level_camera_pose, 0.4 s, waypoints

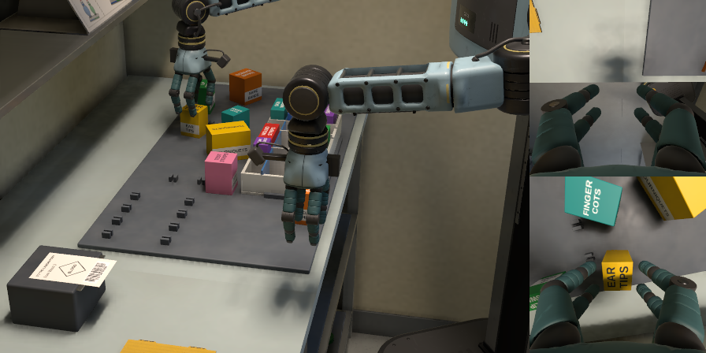R -157 727 1824, 0 100 0, -42 0 -91, 55, tips 19 -36 131, 19 36 131, -19 35 131, -19 -35 131. L 66 675 1186, 0 100 0, 22 0 98, 49, tips 19 32 131, 19 -32 131, -19 -32 131, -19 32 131. Base. Camera 810, 0 45 89, 100 0 0
R461682706500600500458500409055t500500500i500500500m500500500r500500500 L517669546500600500522500598049t500500500i500500500m500500500r500500500 B500500500

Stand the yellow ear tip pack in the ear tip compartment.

R461683706500600500458500409051t500502500i500498500m500498500
